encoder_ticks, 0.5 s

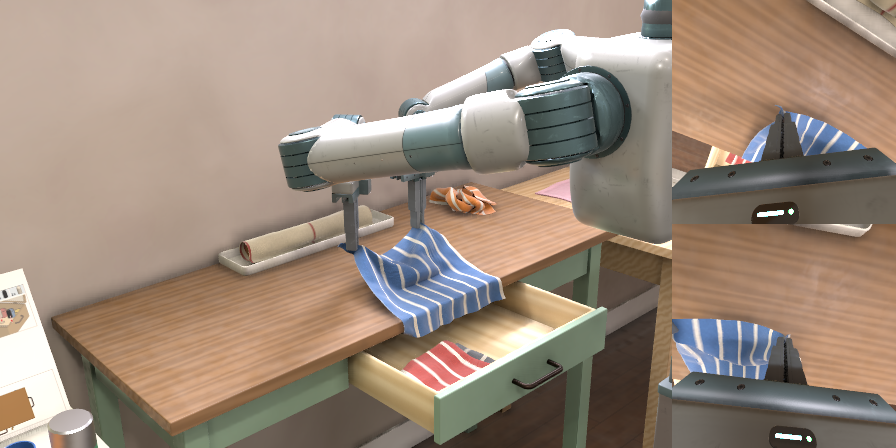R joints 90 18 -112 78 95 -69 59, 682 -93 962, -1 0 -100, -1 -100 0, 3. L joints 76 23 -86 79 78 -85 91, 684 111 963, 0 0 -100, 56 -83 0, 2. Torso joints 839. Base. Camera -589 1182 1622, 73 -59 -34, -64 -77 -4
3072,2257,779,2934,3128,1262,2723,3,2912,2304,1065,2945,2931,1076,3080,2,839,0,0,2048

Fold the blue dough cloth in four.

2991,2173,795,2680,3144,1273,2564,5,2884,2210,1055,2693,2924,1142,2929,1,839,0,0,2048
